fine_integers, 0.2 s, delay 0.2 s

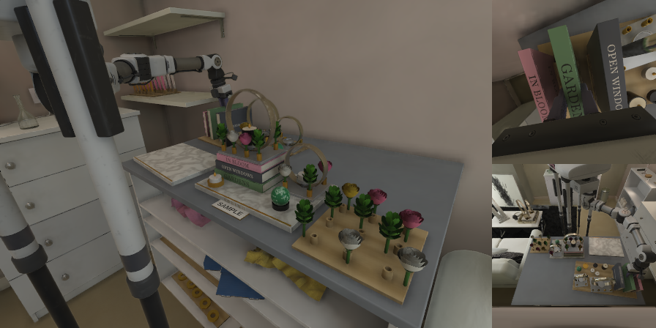R 952 -79 134, 17 -12 -98, -59 -80 0, 25. Base. Camera -183 -471 351, 89 25 -39, 24 -97 -7
95192,-7909,13383,29066,-9562,3044,2479,0,0,0

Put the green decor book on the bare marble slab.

95193,-7907,14281,29067,-9560,3046,1300,-9,5,0
